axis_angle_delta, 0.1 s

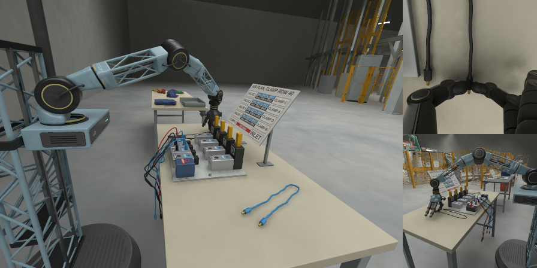R 820 416 881, 0 7 -100, -6 100 7, 6, tips 0 -16 157, 30 119 162, 0 13 160, -30 116 165. Base. Camera 417 -839 1309, 24 92 -32, 97 -23 5

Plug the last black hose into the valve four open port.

position: -0.8 0.8 3.9; rotation: -0.23 -0.12 -0.97 8.3; gripper: 0.0; thumb: 0.0 0.4 -0.1; index: 0.0 0.1 -0.1; middle: 0.0 -0.7 -0.3; ring: 0.0 0.4 -0.3
base: 0.0 0.0 0.0
